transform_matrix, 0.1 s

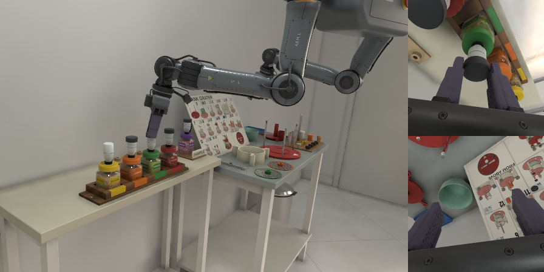R 546 -85 1051, 28 0 -96, 0 100 0, 94. L 274 587 976, 6 20 -98, -95 31 0, 34. Base. Camera -638 964 1220, 82 -52 -24, -52 -85 7
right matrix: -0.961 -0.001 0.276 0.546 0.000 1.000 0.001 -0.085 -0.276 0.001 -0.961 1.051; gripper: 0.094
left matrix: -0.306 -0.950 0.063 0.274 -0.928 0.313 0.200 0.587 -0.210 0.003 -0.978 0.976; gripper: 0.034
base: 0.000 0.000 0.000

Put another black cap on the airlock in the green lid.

left matrix: -0.306 -0.950 0.065 0.274 -0.928 0.313 0.201 0.587 -0.211 0.001 -0.977 0.975; gripper: 0.049
